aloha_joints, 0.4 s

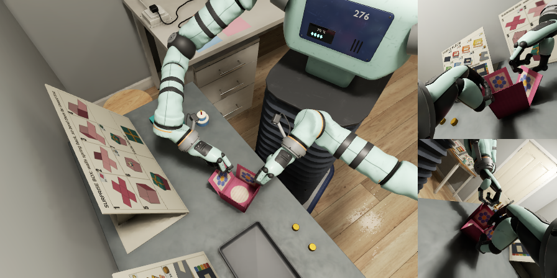R joints 40 42 -41 88 128 -69 -52, 449 -87 64, -2 40 -92, -5 92 40, 14, tips 14 21 90, 14 57 91, 6 37 58. L joints 50 33 -79 121 18 -105 147, 419 6 77, 41 -34 -85, -91 -20 -36, 0, tips 15 -36 89, 16 -44 90, 6 -37 58. Torso joints 268. Base. Camera 710 125 731, -40 -38 -83, -62 78 -6
[0.865, 0.573, -1.387, 2.119, 0.313, -1.836, 2.565, 0.00, 0.015, -0.036, 0.089, 0.016, -0.044, 0.090, 0.006, -0.037, 0.058, 0.691, 0.739, -0.712, 1.543, 2.228, -1.208, -0.906, 0.17, 0.014, 0.021, 0.090, 0.014, 0.057, 0.091, 0.006, 0.037, 0.058, 0.268, 0.000, 0.000, 0.000]

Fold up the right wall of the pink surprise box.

[0.863, 0.570, -1.404, 2.094, 0.293, -1.816, 2.572, 0.00, 0.015, -0.037, 0.089, 0.017, -0.039, 0.090, 0.006, -0.037, 0.058, 0.684, 0.581, -0.660, 1.413, 2.322, -1.209, -1.036, 0.15, 0.014, 0.022, 0.090, 0.014, 0.056, 0.091, 0.006, 0.037, 0.058, 0.267, 0.000, 0.000, 0.000]
